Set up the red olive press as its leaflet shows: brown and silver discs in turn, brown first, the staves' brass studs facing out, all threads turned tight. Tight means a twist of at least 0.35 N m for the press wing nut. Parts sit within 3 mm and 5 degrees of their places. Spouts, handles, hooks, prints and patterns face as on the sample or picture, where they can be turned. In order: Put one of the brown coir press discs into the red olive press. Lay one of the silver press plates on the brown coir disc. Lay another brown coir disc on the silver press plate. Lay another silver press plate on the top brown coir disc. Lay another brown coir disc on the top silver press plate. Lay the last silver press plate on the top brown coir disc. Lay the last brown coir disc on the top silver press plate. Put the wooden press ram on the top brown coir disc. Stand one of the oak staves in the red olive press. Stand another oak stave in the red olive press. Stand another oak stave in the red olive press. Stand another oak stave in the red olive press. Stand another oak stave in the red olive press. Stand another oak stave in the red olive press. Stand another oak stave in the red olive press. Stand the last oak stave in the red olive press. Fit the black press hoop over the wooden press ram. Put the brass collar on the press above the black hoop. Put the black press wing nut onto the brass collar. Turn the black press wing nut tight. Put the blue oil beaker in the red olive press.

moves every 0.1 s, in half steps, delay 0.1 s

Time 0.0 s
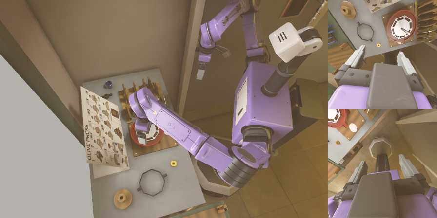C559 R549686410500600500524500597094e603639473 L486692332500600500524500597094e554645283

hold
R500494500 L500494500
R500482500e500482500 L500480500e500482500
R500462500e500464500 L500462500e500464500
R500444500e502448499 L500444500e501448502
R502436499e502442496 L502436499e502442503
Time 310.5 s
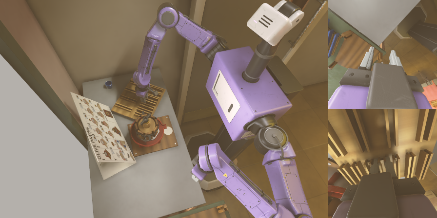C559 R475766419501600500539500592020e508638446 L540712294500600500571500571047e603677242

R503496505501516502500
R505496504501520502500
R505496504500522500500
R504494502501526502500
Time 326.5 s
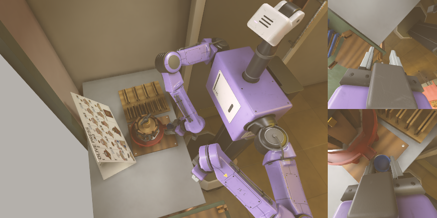C559 R511767371442577527542500591043e508660397 L540712294500600500571500571047e603677242

R494506499
hold
hold
hold
R500502500500500500519
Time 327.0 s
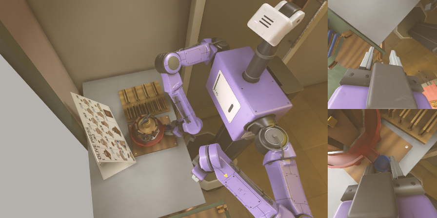C559 R509768371442577527542500591043e508661397 L540712294500600500571500571047e603677242

hold
hold
hold
hold
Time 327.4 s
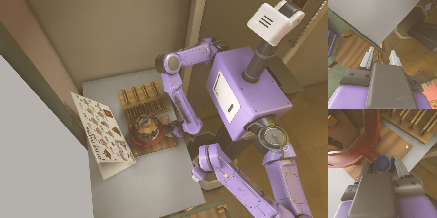C559 R509768371442577527542500591062e508661397 L540712294500600500571500571047e603677242

hold
R508490497497500495500
R518480491494500490500
R534460483491500482500
R547444473488500477500
R552426462491500478500
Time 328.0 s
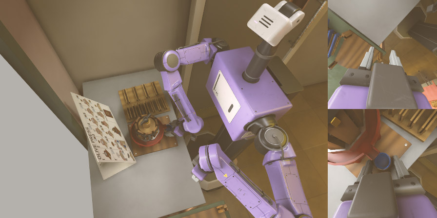C559 R512766369445580525542500591062e507659400 L540712294500600500571500571047e603677242

R551416453492500484500
R544410446
R538412448
R529430456
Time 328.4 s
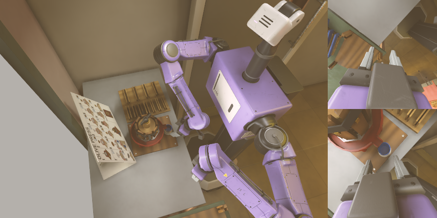C559 R520752362454586521542501591062e507652404 L540712294500600500571500571047e603677242

R520450468
R510474482
hold
hold
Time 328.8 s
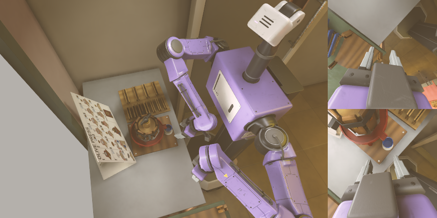C559 R525742356454587521542501591062e510648402 L540712294500600500571500571047e603677242

hold
hold
hold
hold
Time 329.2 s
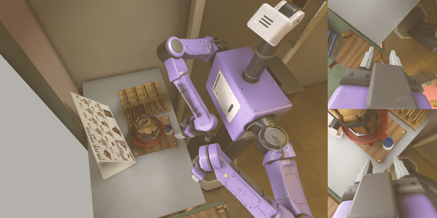C559 R525742356454587521542501591062e510648402 L540712294500600500571500571047e603677242

R498500501
hold
hold
hold
